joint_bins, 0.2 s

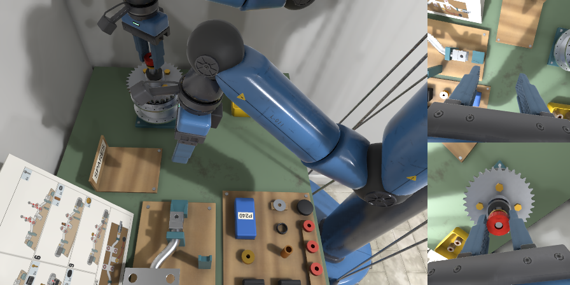R joints -25 36 69 0 -105 129, 587 22 197, 0 0 -100, 97 -24 0, 34. L joints -1 -5 130 -5 -111 -163, 419 229 211, 24 8 -97, 32 -95 0, 60. Torso joints 820. Base. Camera 273 512 676, 16 -54 -83, -94 -33 4

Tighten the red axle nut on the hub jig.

128 127 129 128 128 217 134 128 128 128 128 128 128 162 128 128 128 128
